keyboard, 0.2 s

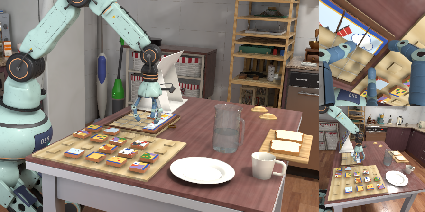R -24 461 1531, 0 100 1, -33 1 -94, 66, tips 0 -41 147, 36 20 147, -35 20 146. Base. Camera 527, 1 26 97, 100 -4 0

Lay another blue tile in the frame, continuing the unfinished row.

> a7 r5 s52 e9
